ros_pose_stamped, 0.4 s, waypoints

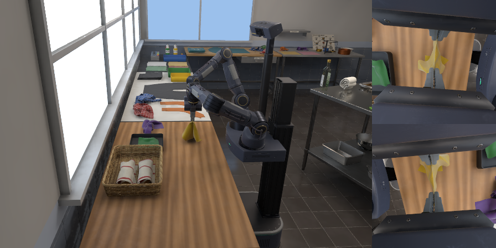R 410 -124 155, 0 14 -99, 100 -6 0, 2. L 416 -35 154, -1 -14 -99, -100 6 0, 2. Base. Camera 616 1813 905, -8 -92 -39, -100 8 2
right_pose: {position: {x: 0.4099, y: -0.1237, z: 0.1548}, orientation: {x: -0.725, y: -0.685, z: -0.050, w: 0.049}}
right_gripper: {position: 0.0020}
left_pose: {position: {x: 0.4158, y: -0.0352, z: 0.1540}, orientation: {x: 0.682, y: -0.728, z: 0.048, w: 0.049}}
left_gripper: {position: 0.0019}
base: {forward: 0.0000, left: 0.0000, turn_left: 0.000}

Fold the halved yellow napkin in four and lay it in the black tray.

right_pose: {position: {x: 0.4099, y: -0.1235, z: 0.1543}, orientation: {x: -0.726, y: -0.684, z: -0.050, w: 0.050}}
right_gripper: {position: 0.0029}
left_pose: {position: {x: 0.4160, y: -0.0353, z: 0.1536}, orientation: {x: 0.682, y: -0.728, z: 0.048, w: 0.049}}
left_gripper: {position: 0.0026}
